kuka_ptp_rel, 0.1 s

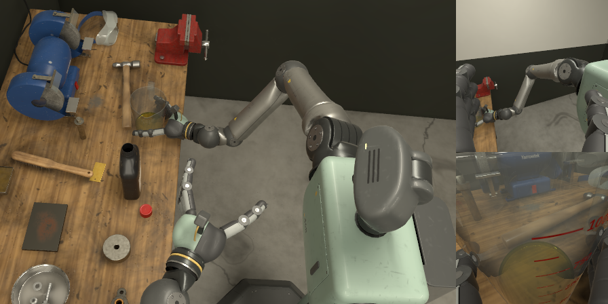R joints 18 71 -75 92 55 -33 164, 556 -569 52, 89 -40 -21, -40 -91 0, 126, tips 0 -75 145, 23 74 147, 0 74 147, -23 74 147. L joints 139 48 -131 123 37 43 -154, 347 -30 588, -38 -92 -7, -92 39 -8, 126, tips 0 76 145, 23 -74 147, 0 -74 147, -23 -74 147. Torso joints 854. Camera 424 362 1335, -9 -53 -84, -99 -2 12

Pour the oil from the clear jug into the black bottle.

R: GRIP(121.6)
R: SET_thumb({thumb_x 0.0, thumb_y 1.0, thumb_z 0.0})
R: SET_index({index_x 0.0, index_y -1.0, index_z 0.0})
R: SET_middle({middle_x 0.0, middle_y -1.0, middle_z 0.0})
R: SET_ring({ring_x 0.0, ring_y -1.0, ring_z 0.0})
